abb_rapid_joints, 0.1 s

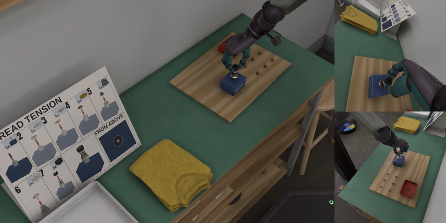R joints 33 58 30 97 31 22 -106, 551 21 113, 0 0 -100, 51 86 0, 16, tips 16 29 125, 23 60 125, 6 59 125, -10 40 61, -21 40 55. Torso joints 803. Base. Camera -57 991 1186, 45 -46 -76, -72 -69 0
MoveAbsJ [33.3,58.5,29.8,97.5,31.5,21.9,-106.4], vmax, fine, tool0;
g_MoveTo 16.1;
Set_thumb [15.6,28.7,124.6];
Set_index [23.3,60.3,125.3];
Set_middle [6.4,59.4,125.4];
Set_ring [-9.7,40.1,60.7];
Set_little [-20.9,39.9,54.9];
Set_torso [802.8];
Set_base [0.0,0.0,0.0];

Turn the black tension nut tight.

MoveAbsJ [40.4,60.7,42.3,108.9,44.0,-12.1,-95.7], vmax, fine, tool0;
g_MoveTo 0.9;
Set_thumb [15.5,45.1,119.1];
Set_index [22.3,55.5,123.1];
Set_middle [6.2,53.9,123.3];
Set_ring [-9.8,40.1,58.6];
Set_little [-21.0,39.9,52.9];
Set_base [0.2,0.1,0.0];
